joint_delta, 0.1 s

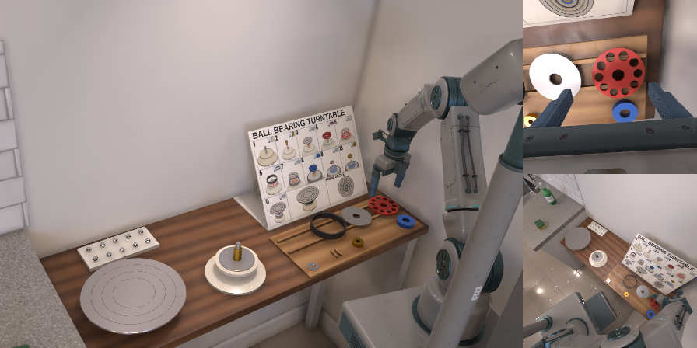R joints 16 42 -1 92 1 45 -32, 598 -158 99, 1 0 -100, 26 -97 0, 104. Torso joints 536. Base. Camera -618 807 1060, 77 -34 -54, -34 -93 10

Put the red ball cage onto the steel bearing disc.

R515539501486497470483500 B500500500
